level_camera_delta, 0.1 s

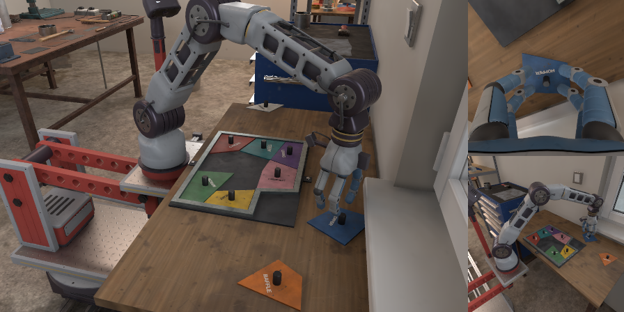R 222 496 656, 0 100 0, 67 0 74, 40, tips 18 -28 147, 18 28 147, -18 28 146, -18 -28 146. Base. Camera 1352, 0 50 86, 100 0 0

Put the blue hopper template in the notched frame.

R500503500500500500498t500502500i500498500m500499500r500501500 B500500500
